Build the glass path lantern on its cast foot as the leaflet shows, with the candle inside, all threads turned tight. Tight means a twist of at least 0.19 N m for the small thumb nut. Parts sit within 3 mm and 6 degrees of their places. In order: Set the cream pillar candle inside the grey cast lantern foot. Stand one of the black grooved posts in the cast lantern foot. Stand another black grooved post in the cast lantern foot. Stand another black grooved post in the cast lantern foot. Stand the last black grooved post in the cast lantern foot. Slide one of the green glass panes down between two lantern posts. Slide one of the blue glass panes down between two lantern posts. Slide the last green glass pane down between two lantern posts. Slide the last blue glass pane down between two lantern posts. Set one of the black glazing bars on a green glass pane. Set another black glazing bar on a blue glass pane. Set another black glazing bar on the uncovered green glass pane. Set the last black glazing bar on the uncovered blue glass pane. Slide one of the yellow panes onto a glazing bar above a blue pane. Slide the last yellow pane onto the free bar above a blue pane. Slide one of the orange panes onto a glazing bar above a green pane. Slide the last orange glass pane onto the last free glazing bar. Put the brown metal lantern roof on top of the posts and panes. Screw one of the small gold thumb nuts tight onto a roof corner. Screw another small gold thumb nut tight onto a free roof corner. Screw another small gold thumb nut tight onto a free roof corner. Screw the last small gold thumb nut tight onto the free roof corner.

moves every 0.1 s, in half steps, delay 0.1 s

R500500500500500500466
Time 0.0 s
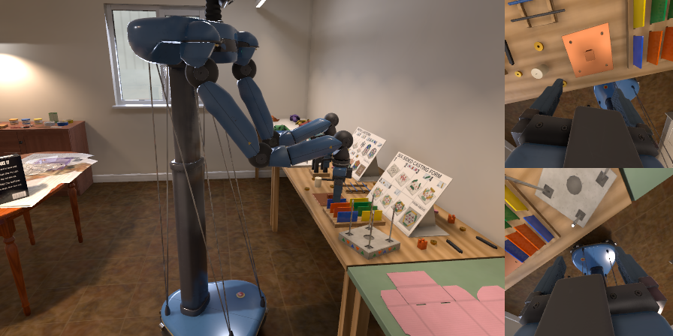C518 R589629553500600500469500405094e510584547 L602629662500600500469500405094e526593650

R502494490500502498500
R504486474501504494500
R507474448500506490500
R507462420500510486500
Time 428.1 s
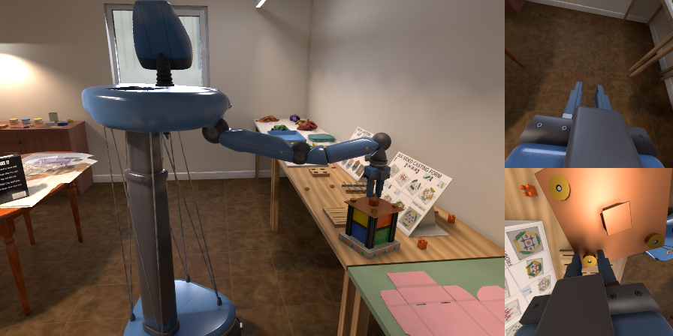C518 R629633564500600500409500459032e552590575 L365617757497565576600500503026e367651678

R500500500500390500500
R500498500500390500500
R500498500500390500500
R498498500498390500500
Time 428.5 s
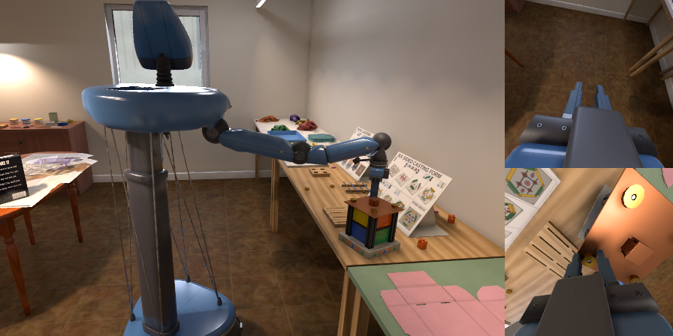C518 R629633564500600500460500408032e552589575 L365617757497565576600500503026e367651678

R498500500498390500500
R500500500500390500500
R500500500500390500500
R500500498500392500500
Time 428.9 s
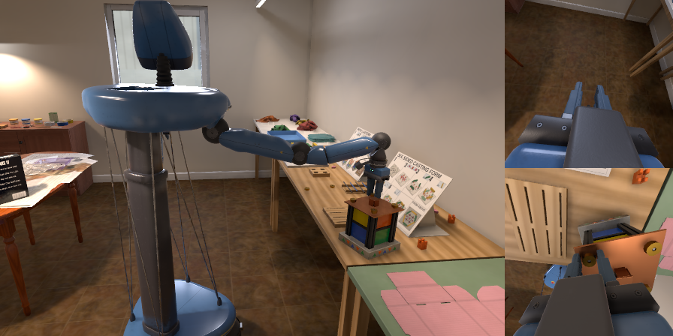C518 R629633564500600500552500414032e552590575 L365617757497565576600500503026e367651678

R500500500500390500500
R500498500500390500500
R500500500500392500500
R500500500500390500500
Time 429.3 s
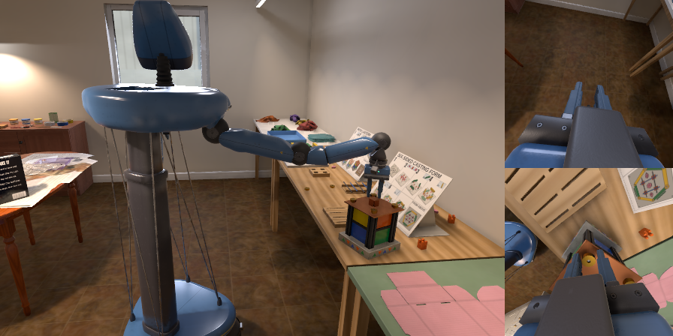C518 R629633564500600500596500471032e551590575 L365617757497565576600500503026e367651678

R500500500498390500500
R500498500498390500500
R498498500500398500481
R498500500500438500500
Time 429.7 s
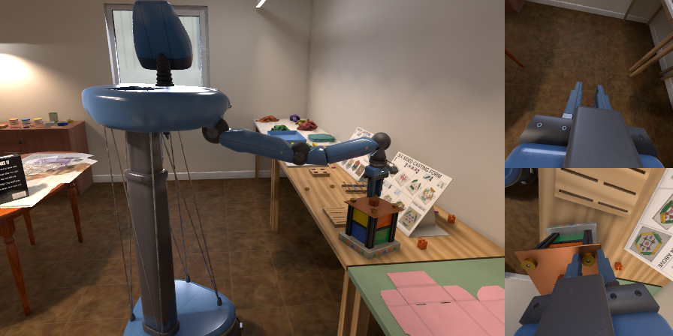C518 R629633564500600500579500561032e552590576 L365617757497565576600500503026e367651678

R500500498500478500500
hold
hold
hold
R502500500500510500500
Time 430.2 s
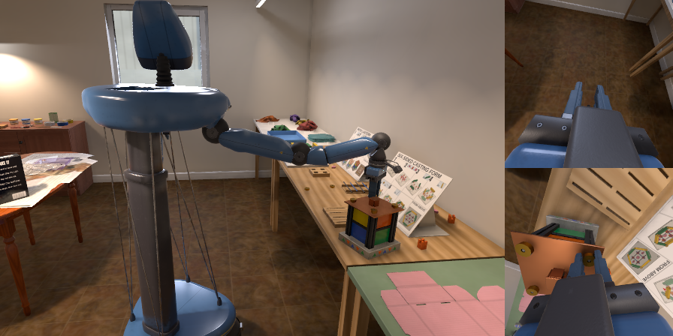C518 R629633564500600500567500575023e551591575 L365617757497565576600500503026e367651678

R502500500500548500500
R502498500500588500500
R502498500500606498500
R502498500500610498500
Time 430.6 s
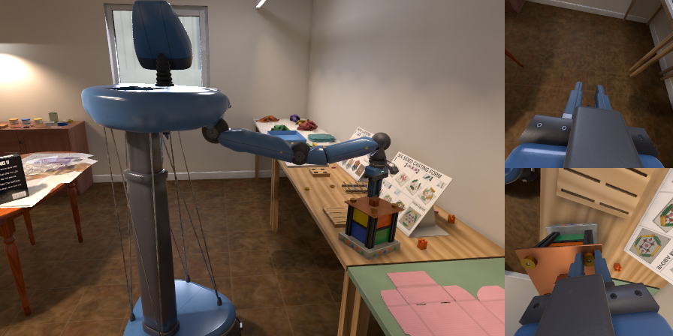C518 R629633564500600500588500547023e552590575 L364617757497565576600500503026e367651678

R500498500500612500500
R502498500500612498500
R502498500500610498500
R502498500500610498500
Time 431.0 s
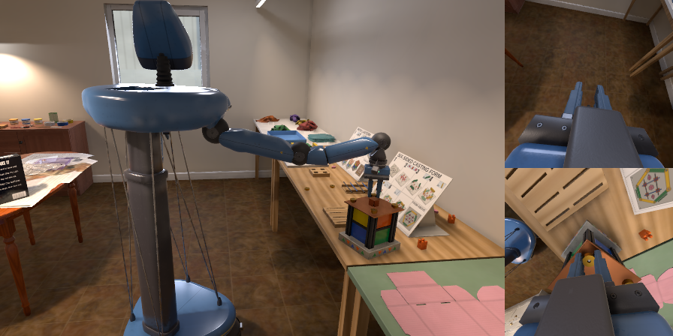C518 R629633564500600499593500464023e551590575 L365617757497565576600500503026e367651678

R502498500500610498500
R502498500500610498500
R502498500500610498500
R502498500500610500500
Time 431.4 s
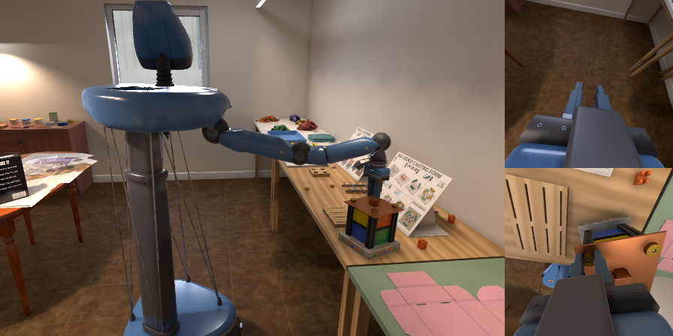C518 R629633564500600500535500406023e552590575 L365617757497565576600500503026e367651678

R502498500500610500500
R502498500500610498500
R502498500500610498500
R502498500500610498500
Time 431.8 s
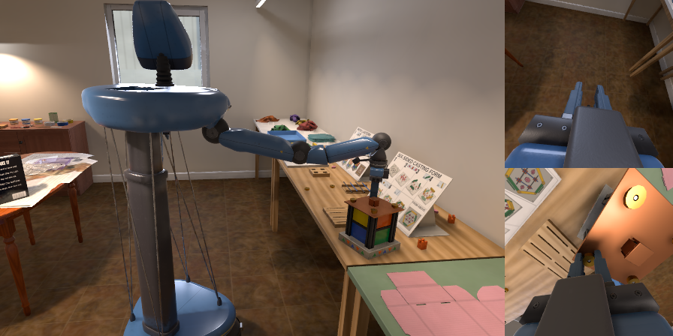C518 R629633564499600500463500407023e552590575 L365617757497565576600500503026e367651678

R502498500500610498500
R502498500500608498500
R502498500500610498500
R502498500500610498500
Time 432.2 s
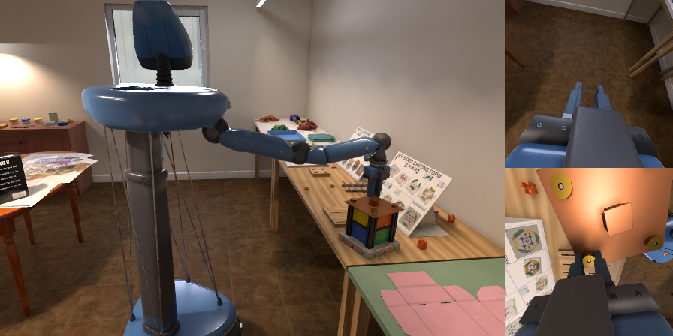C518 R629633564499600500403499476023e552590575 L365617757497565576600500503026e367651678

R502498500500610498500
R502498500500610498500
R502498500500610498500
R502498500500610498500
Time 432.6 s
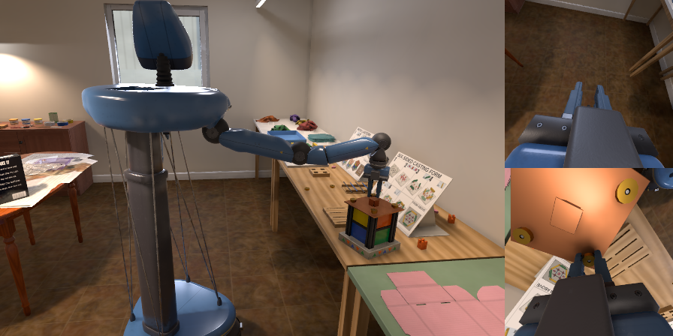C518 R629633564500600500418500557023e552590575 L365617757497565576600500503026e367651678

R502498500500610498500
R502498500500602498500
R502498500500562500500
R502498500500520500500
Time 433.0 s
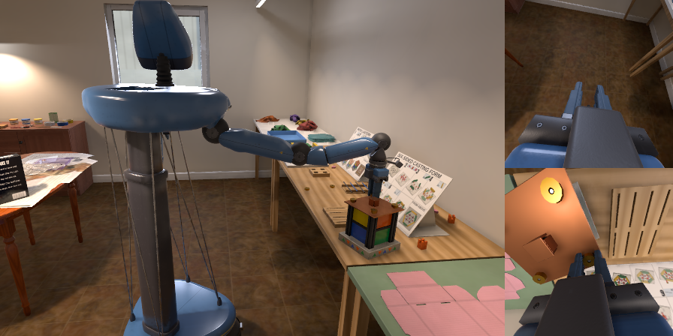C518 R629633564500600500486500599023e551591575 L365617757497565576600500503026e367651678

hold
hold
R502498500500500498510
R502498500500500498509
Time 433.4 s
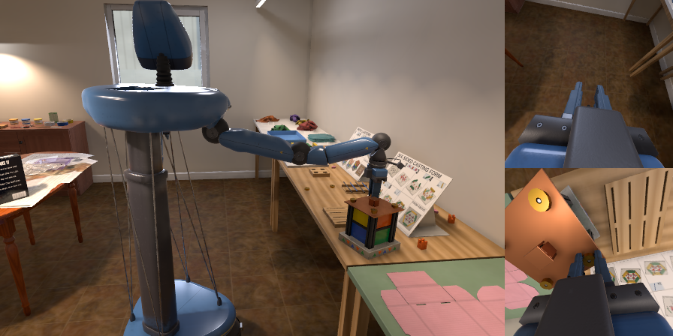C518 R629633564500600500495500600023e551590575 L365617757497565576600500503026e367651678

hold
hold
hold
R498500500
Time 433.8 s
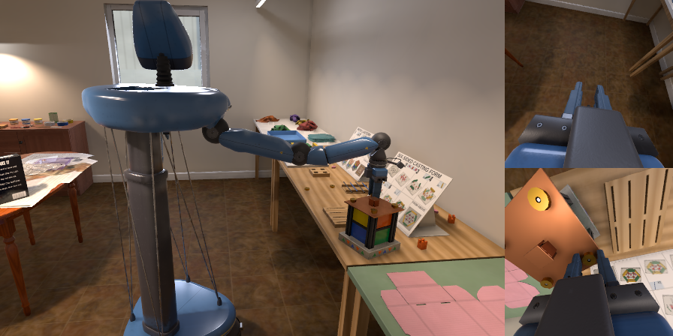C518 R629633564501600500495500600032e551590575 L365617757497565576600500503026e367651678

R498500500500474500500
R500500500500428500500
R500500500500396500500
R498500500498388500500
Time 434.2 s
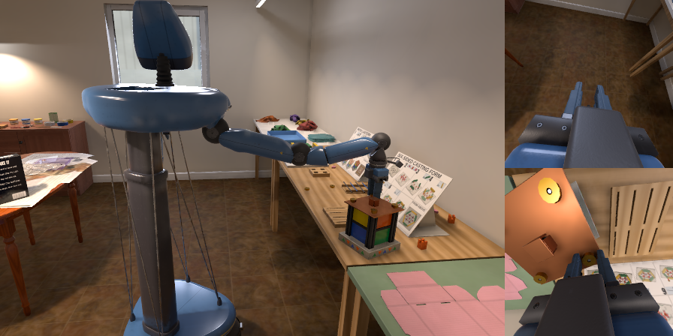C518 R629633564501600500470500595032e551591575 L365617757497565576600500503026e367651678

R498500500498388500500
R500500500500386500500
R500498498500386502500
R500498498500386500500
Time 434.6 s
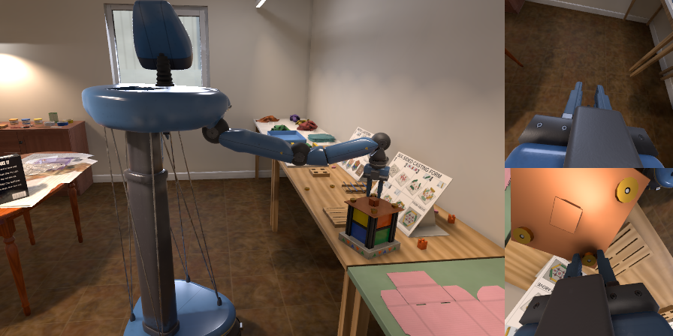C518 R629633564500600500408500538032e551591575 L365617757497565576600500503026e367651678

R500498500500386500500
R500500500500388500500
R500500500500388500500
R498500500498386500500
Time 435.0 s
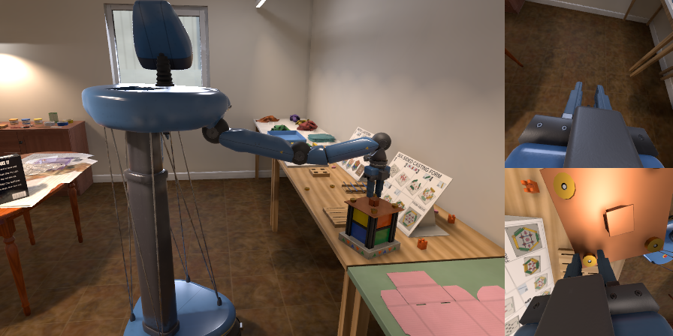C518 R629633564500600500411500454032e552590575 L365617757497565576600500503026e367651678

R498498500498386500500
R500498500500388500500
R500500500500386500500
R500500500500386500500
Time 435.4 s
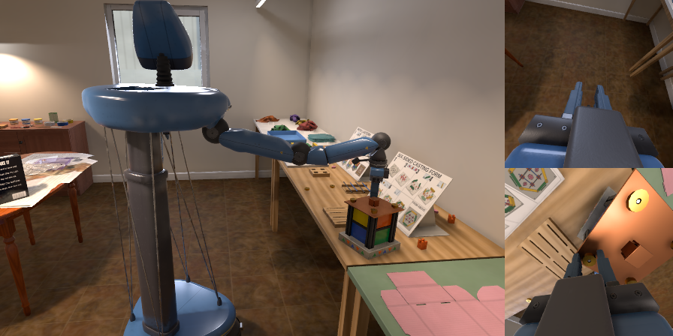C518 R629633564500600500478500402032e551590575 L365617757497565576600500503026e367651678

R500500500500386502500
R500498500498388500500
R500498500500414500481
R500500500500460500500
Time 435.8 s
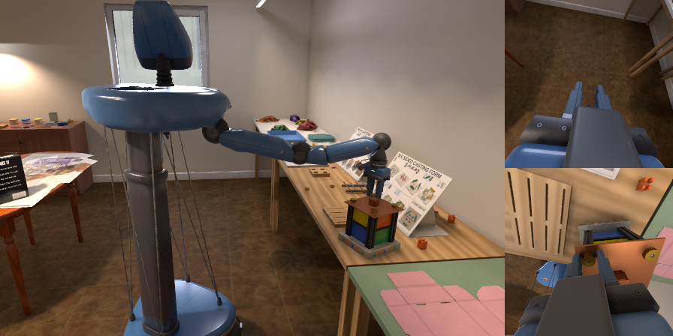C518 R629633564500600500561500421032e552590575 L365617757497565576600500503026e367651678

hold
hold
R498500500500500500500
hold
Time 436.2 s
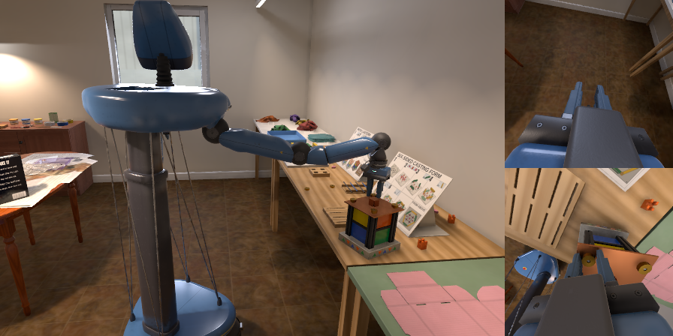C518 R629633564500600500574500433024e552590575 L365617757497565576600500503026e367651678

hold
hold
R500500498500526500500
R500500498500570500500
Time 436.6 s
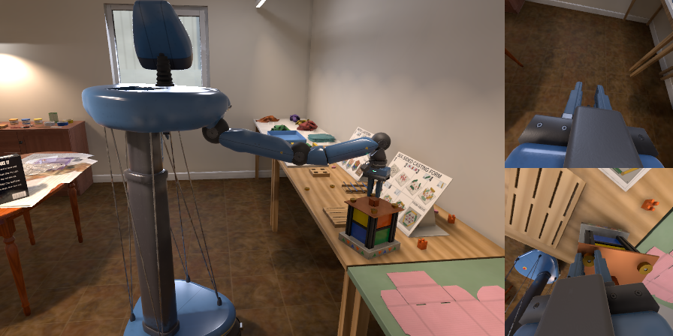C518 R629633564500600500572500431023e551590575 L365617757497565576600500503026e367651678

R500500498500600500500
R500500500500610500500
R500500500500610500500
R500500500500610500500
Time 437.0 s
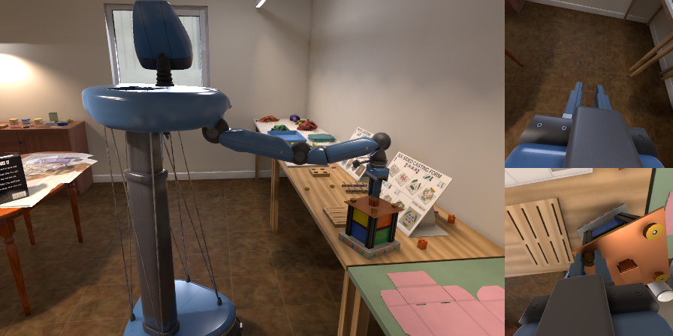C518 R629633564500600500516500401023e552590575 L365617757497565576600500503026e367651678

R500500500500612500500
R500500500500610500500
R500500500500610500500
R500498500500610500500
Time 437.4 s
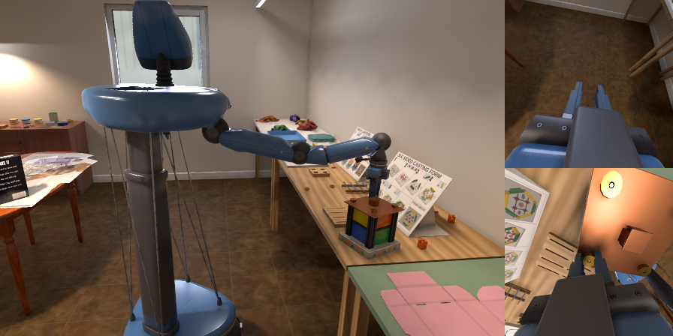C518 R629633564500600500429500430023e552590575 L365617757497565576600500503026e367651678

R500498500500586500500
R500498500500540500500
R500498500500510498500
hold
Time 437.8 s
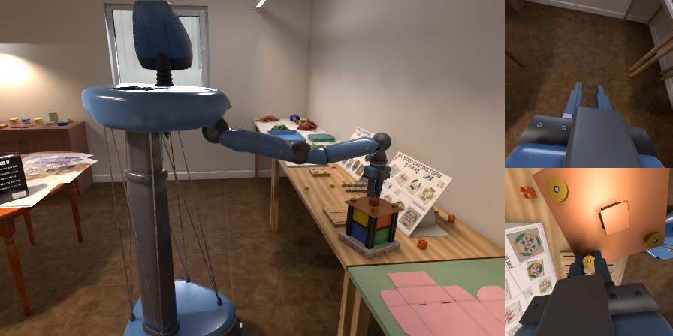C518 R629633564499600500404499472023e552590575 L365617757497565576600500503026e367651678

R500498502500502500500
hold
hold
R500498500500542500500
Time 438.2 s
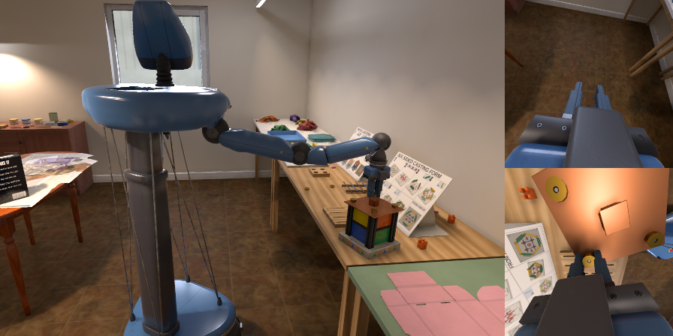C518 R629633564500600500404500472023e552590575 L365617757497565576600500503026e367651678

R500498500500582500500
R500498500500596498500
R502500500500592498500
R502500500502558500500
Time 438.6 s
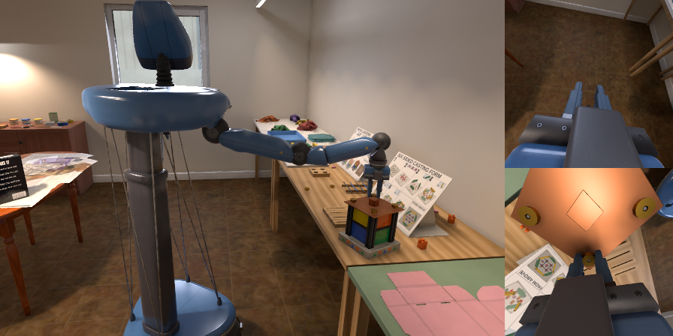C518 R629633564500600500404500528025e551590575 L365617757497565576600500503026e367651678

hold
hold
hold
R500500500498500500511
hold
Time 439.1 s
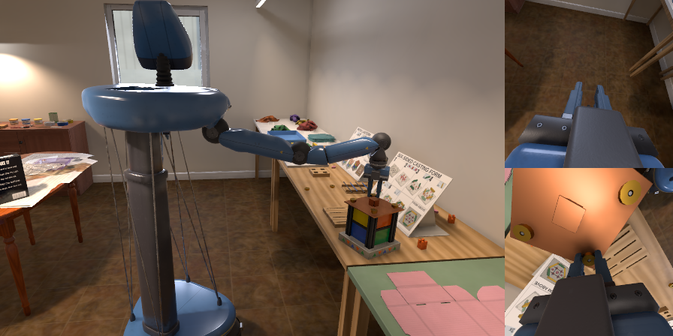C518 R629633564500600501410500544024e552590575 L364617757497565576600500503026e367651678

hold
hold
hold
hold
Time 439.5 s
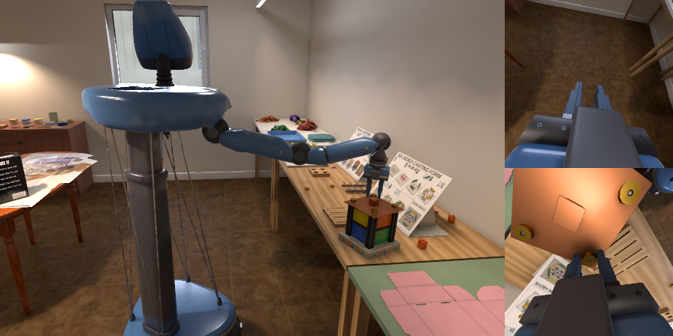C518 R629633564500600500410500544035e552590575 L365617757497565576600500503026e367651678

hold
hold
R500484500
R500466500
R502454506500500496500
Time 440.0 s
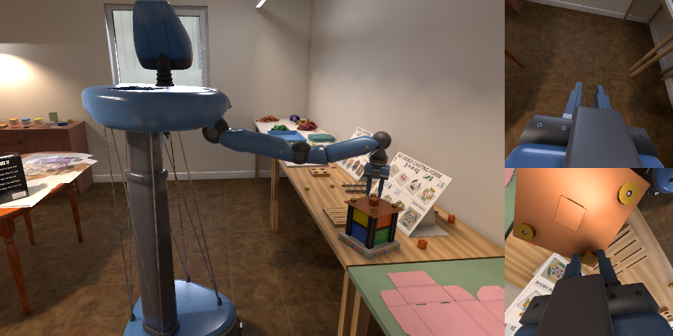C518 R629631564500600500410500544035e552589575 L365617757497565576600500503026e367651678

R504456514500500492500
R508474528500500484500
R508494542498500478500
R496506552498500474500
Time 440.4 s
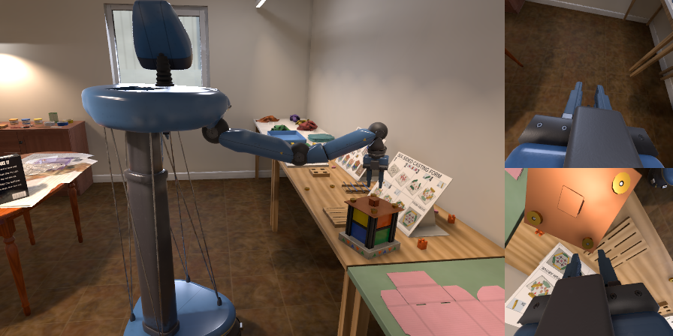C518 R631624569509600500411509544035e551592577 L365617757497565576600500503026e367651678

R484508556500500470500
R474508558502500468500
R458502558502500468500
R442496558504500468500
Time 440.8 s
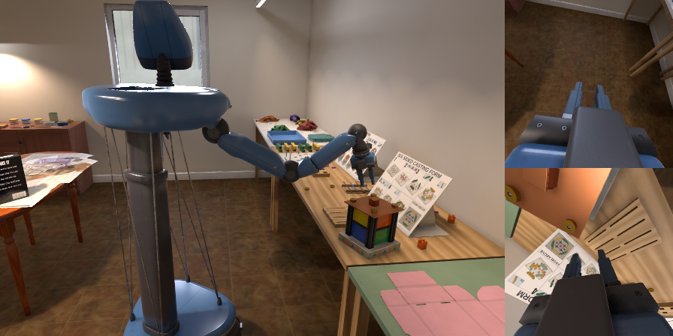C518 R627625581532595499415529544035e544613584 L365617757497565576600500503026e367651678

R434494555504498470500
R430490549504498472500
R440490534504500478500
R458492520504500488500
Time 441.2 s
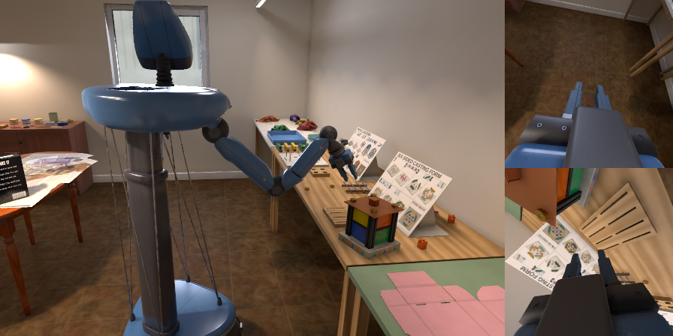C518 R614624592551586502423545544035e529632590 L365617757497565576600500503026e367651678

R478496510502500494500
hold
hold
hold
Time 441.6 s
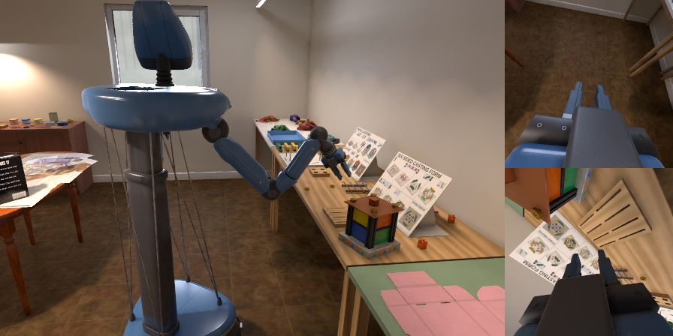C518 R608623595557582503426550545035e524637591 L365617757497565576600500503026e367651678

hold
hold
hold
hold
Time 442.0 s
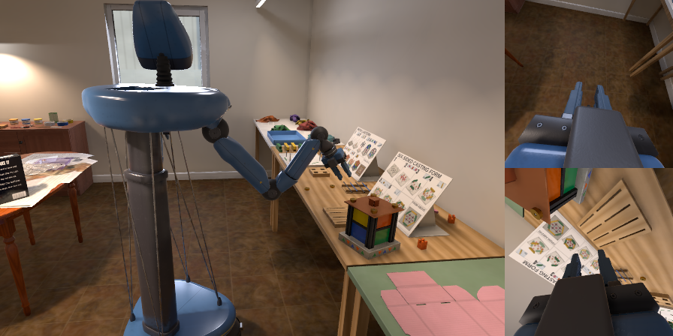C518 R608623595557582503426550545035e524637591 L365617757497565576600500503026e367651678

hold
hold
hold
hold
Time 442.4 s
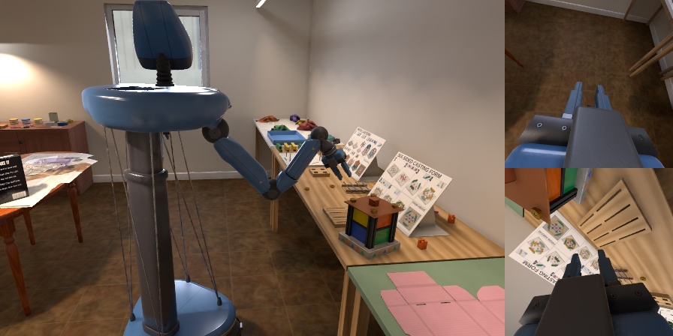C518 R608623595557582503426550545035e524637591 L365617757497565576600500503026e367651678

done
